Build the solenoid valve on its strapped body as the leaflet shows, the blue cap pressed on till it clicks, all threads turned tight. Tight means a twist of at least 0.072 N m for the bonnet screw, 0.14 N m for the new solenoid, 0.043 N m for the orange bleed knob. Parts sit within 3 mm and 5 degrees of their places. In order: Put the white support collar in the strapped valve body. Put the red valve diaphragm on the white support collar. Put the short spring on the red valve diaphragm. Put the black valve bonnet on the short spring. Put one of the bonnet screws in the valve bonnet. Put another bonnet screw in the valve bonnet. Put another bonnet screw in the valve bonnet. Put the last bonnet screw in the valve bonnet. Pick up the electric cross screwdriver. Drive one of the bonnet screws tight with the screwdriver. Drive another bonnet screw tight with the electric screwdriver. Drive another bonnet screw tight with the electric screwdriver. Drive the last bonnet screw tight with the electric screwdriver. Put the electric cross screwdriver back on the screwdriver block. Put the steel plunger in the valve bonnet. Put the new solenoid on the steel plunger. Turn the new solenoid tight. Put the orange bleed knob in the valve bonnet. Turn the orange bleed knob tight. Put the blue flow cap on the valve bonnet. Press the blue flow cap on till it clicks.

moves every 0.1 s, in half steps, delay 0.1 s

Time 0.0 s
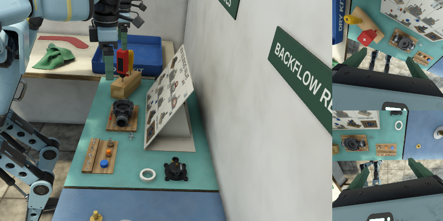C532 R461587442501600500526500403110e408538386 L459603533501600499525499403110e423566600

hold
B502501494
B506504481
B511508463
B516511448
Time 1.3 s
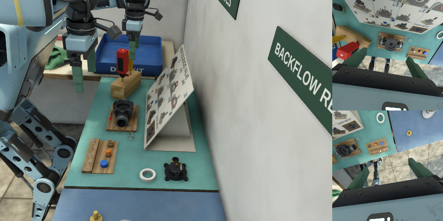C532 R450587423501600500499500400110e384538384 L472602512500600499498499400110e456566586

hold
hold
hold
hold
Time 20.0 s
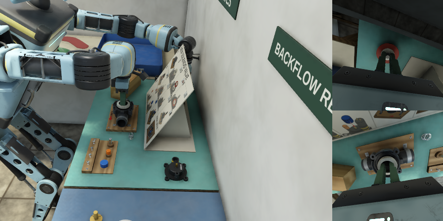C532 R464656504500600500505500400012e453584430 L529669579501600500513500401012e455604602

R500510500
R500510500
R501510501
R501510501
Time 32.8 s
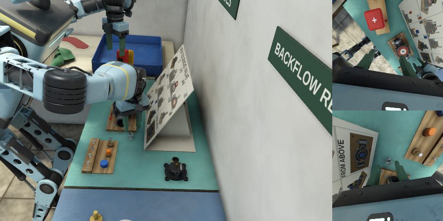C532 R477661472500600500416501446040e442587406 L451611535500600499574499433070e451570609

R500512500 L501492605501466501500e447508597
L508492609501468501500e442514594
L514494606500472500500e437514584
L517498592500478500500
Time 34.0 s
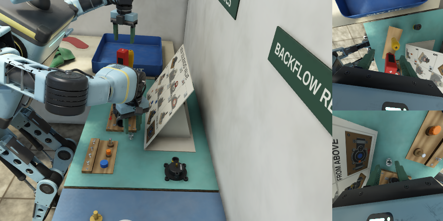C532 R477664472500600501416501446040e442588406 L455614573500600500594500466070e428577643

R500502500
R496510499
R494520497
R494526497
R499526499
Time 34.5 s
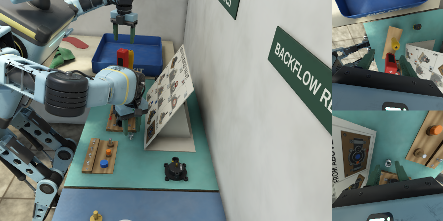C532 R476666472500600501416501446040e442590406 L455614573500600500594500466070e428577643

R500518500
R500508500500500500474
R500504500
hold
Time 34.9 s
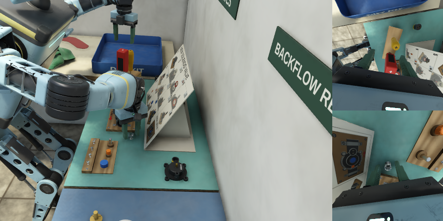C532 R476670472500600501416501446029e443591406 L455614573500600500594500466070e428577643

R500502500
hold
hold
R500492500500498500500
R499478501500494500500
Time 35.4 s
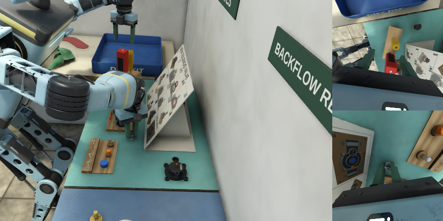C532 R476670472500600500416500446018e443592406 L455614573500600500594500466070e428577643

R497458506500484500500
R494442514500472500500e500466503
R492436528500460500500e507462515
R486438543500452500500e512464523
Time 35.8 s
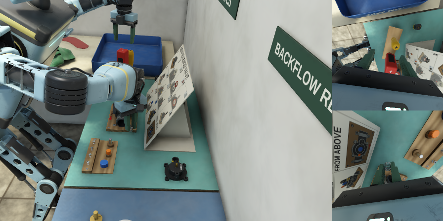C532 R475660474501600501425501433018e442587406 L455614573500600500594500466070e428577643

R481446554500450500500
R479454561500450500500
R478464565500452500500
R477472567500456500500
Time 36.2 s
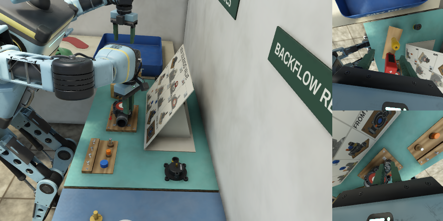C532 R471649486500600501455501411018e446581413 L455614573500600500594500466070e428577643

R477476567500460500500
R477482564500464500500
R481494554500468500500e516490544
R486508540500472500500
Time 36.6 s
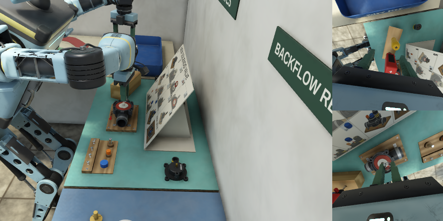C532 R465644501500600500486500401018e451578426 L455614573500600500594500466070e428577643

R493516521501480501500 L500500500
R497522509501490501500
R500516503500496500500
R500510500
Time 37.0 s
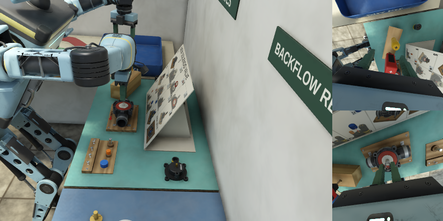C532 R464648504500600501496501400018e453580429 L455614573500600500594500466070e428577643

R500504500
hold
hold
R500502500
R501506499
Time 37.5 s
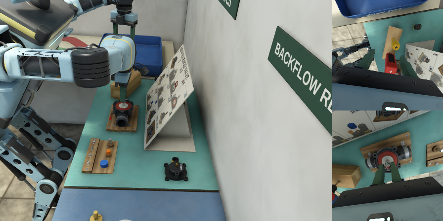C532 R464648504500600501496501400018e453580429 L455614573500600500594500466070e428577643

R501510499
R500510500
R500510500
R500512500
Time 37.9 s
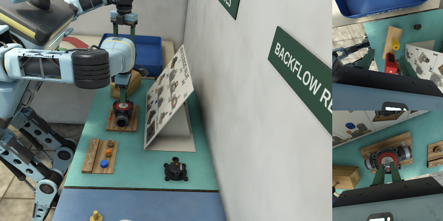C532 R465650504500600501496501400018e453581429 L455614573500600500594500466070e428577643

R500512500
R500512500
R500510500
R500510500
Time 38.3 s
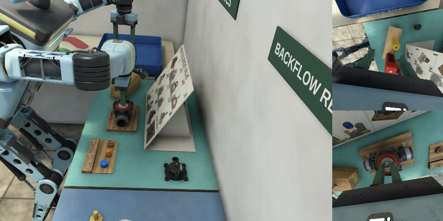C532 R465653504500600500496500400018e453583429 L455614573500600500594500466070e428577643

hold
R500500500
hold
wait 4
R500500500500500500511
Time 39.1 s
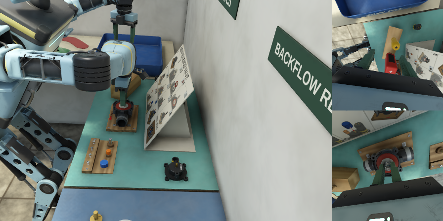C532 R465653504500600500496500400018e453583430 L455614573500600500594500466070e428577643

hold
hold
hold
R500498500
R500488500
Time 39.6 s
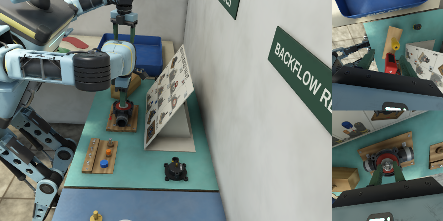C532 R465653504500600500496500400029e453583430 L455614573500600500594500466070e428577643

R501478499
R501470493500492500500
R504468482500484500500
R511476457500474500500
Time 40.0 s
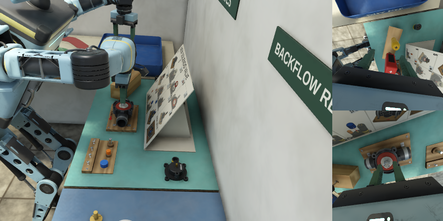C532 R465648503500600501500501400029e453581429 L455614573500600500594500466070e428577643

R518488431500468500540
R520500416500462500540
R522506415500460500540e465504432
R520508419500460500500
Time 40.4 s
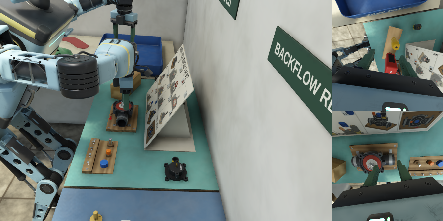C532 R469647486500600501529501404064e446582413 L455614573500600500594500466070e428577643

R522508421499458499500
R524512412499454499500
R530510403500448500500
R534510402499442501500
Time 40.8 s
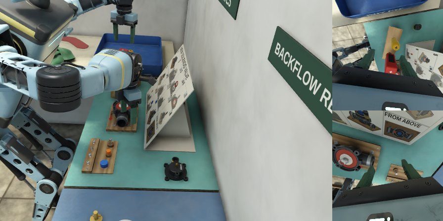C532 R475649467500600501559501420075e437584400 L455614573500600500594500466070e428577643

R539510406499438499500e464504462
R543510413499438499500
R544508420500438500500
R544508429500436500500
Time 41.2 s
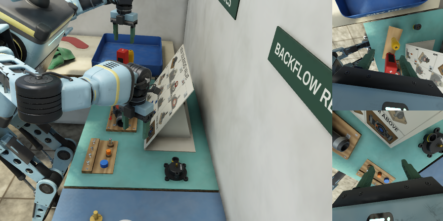C532 R483650450500600501586500449075e431585394 L455614573500600500594500466070e428576643

R550506437499436499500
R555506444499436499500
R559506451500436500500
R565504457500438500500
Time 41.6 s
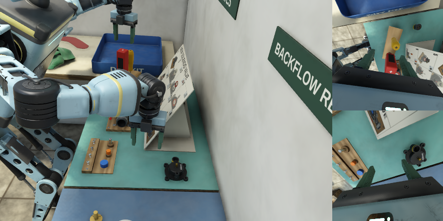C532 R494652436500600501600500494075e430588393 L455614573500600500594500466070e428576643

R569502467499440499500e531500531
R568502479499446499500e536500538
R563502487499456499500e537504542
R561508492501466499500
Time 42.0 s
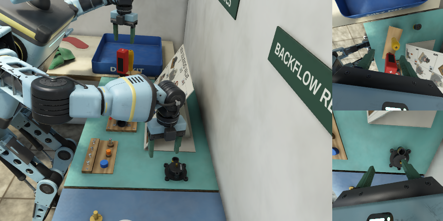C532 R510652430500600501592500539075e439589401 L455613573501600500594499466070e428577643

R554520497501472499500
R535530498499480499500
R517532500499486499500
R506522500
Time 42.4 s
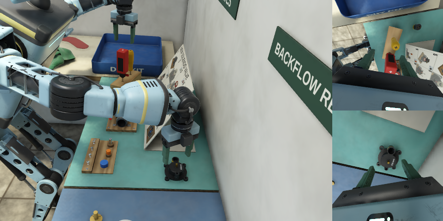C532 R518658429500600501585500553075e444593409 L455614573500600500594500466070e428577643

R500512500
hold
R500502500
hold
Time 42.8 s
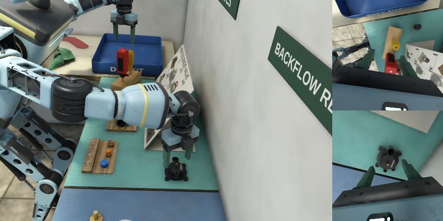C532 R518660429500600501584499554075e444594409 L455614573500600500594500466070e428577643

hold
R500508500
R501518499
R501530499
R501538501
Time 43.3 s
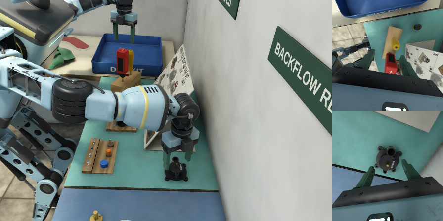C532 R518663429500600501585499553075e445596410 L455614573500600500594500466070e428577643

R501534501
R500524500
R499514499
R500508500500500500460
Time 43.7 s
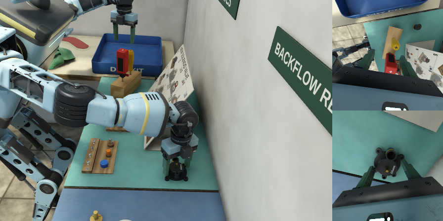C532 R518669429500600501584499554075e445599411 L455614573500600500594500466070e428577643

R500504500500500500460
R500502500500500500460
R500502500500500500460
R500500500500500500490
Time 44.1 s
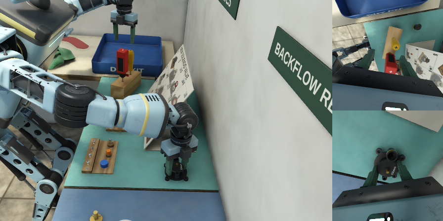C532 R518669429500600501584499554050e445599411 L455614573500600500594500466070e428577643

R500500500500500500490
R500500500500500500490
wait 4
R500492500500502500500
R494482500500508500500e499482493
R477472500500520500500
R458470500500530500500
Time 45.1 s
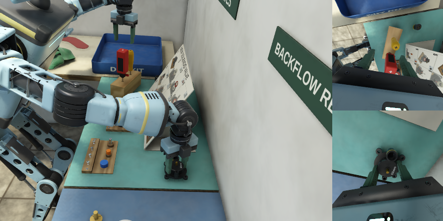C532 R516666429500600501588499547050e444596408 L455614573500600500594500466070e428577643

R445478502500534500500
R438488504500536500500
R428494511500548500500
R420494516500564500500e454486452
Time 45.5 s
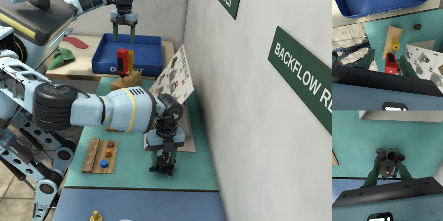C532 R503663430501600500598499519050e435593397 L455614573500600500594500466070e428577643

R420490522501576501500e461484462
R423490531501580501500
R433488538500582503500
R438486543500582503500
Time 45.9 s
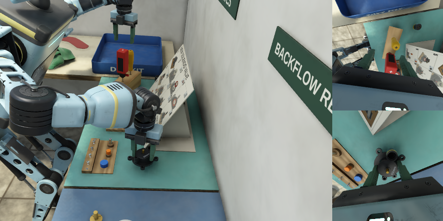C532 R488661435501600500595499469050e428591390 L455614573500600500594500466070e428577643

R447484549501582501500e493490496
R453482554500584500500e501488501
R460482561500584500500e513488510
R461482565501582501500e520492517
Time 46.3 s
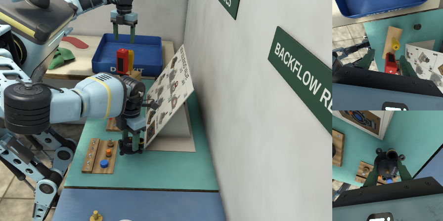C532 R475658448501600500553500415050e427589390 L455614573500600500594500466070e428577643

R468474572501584501500e527488524
R470474580500584500500e536486532
R474474589500582500500e544484543
R480470595500580500500e550484555
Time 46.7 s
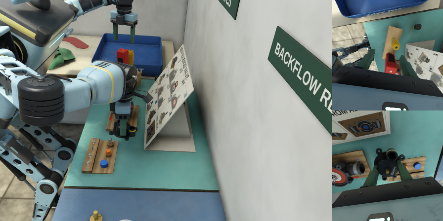C532 R469652465501600500495500400050e435586397 L455614573500600500594500466070e428578643

R485470595501576501500e550478563
R488474592501568501500
R494474586501562499500
R492476582500556500500
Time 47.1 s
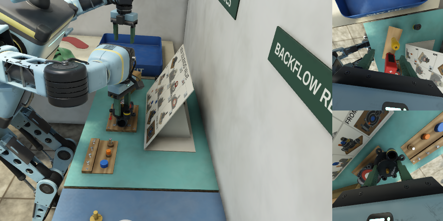C532 R466646485500600500446500416050e445582412 L455614573500600500594500466070e428577643

R495476576500548500500
R494482572500540500500
R495494562501536499500e522488555
R496506550501534499500e516494546
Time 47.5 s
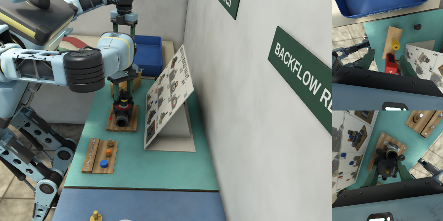C532 R465642499500600500424500435050e450580422 L455614573500600500594500466070e428577643

R497516528501526501500e510506527
R499520510501514501500e504508510
R499518501501506499500e501508501
R500512500
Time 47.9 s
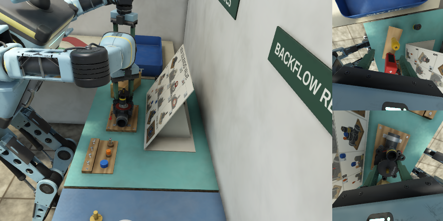C532 R464646504500600501415500448050e453580429 L455614573500600500594500466070e428577643

R500506500500500500500
hold
hold
R500500500
R500504500
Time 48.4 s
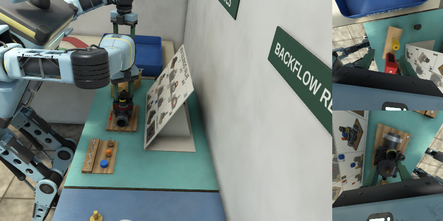C532 R464647504500600501414500448050e453581429 L455614573500600500594500466070e428577643

R500508500
R500510500
R500510500
R500510500
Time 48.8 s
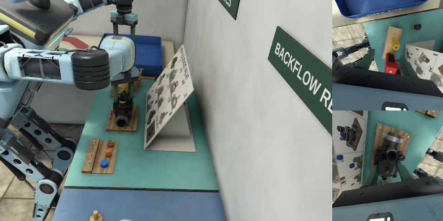C532 R464649504500600501414500448050e453582429 L455614573500600500594500466070e428577643

R500510500
R500510500
R500510500
R500510500
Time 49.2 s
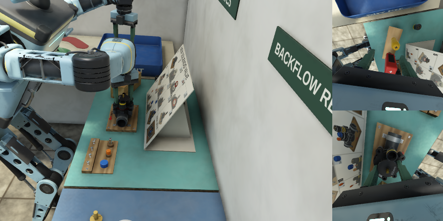C532 R464651504500600501415500448050e453584429 L455614573500600500594500466070e428577643

R500510500
R500510500
R500510500
R500510500
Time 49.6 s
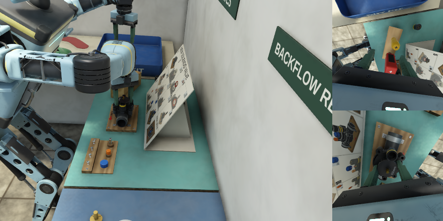C532 R464654504500600501415500448050e453585429 L455614573500600500594500466070e428577643

R500506500
R500500500
hold
hold
hold
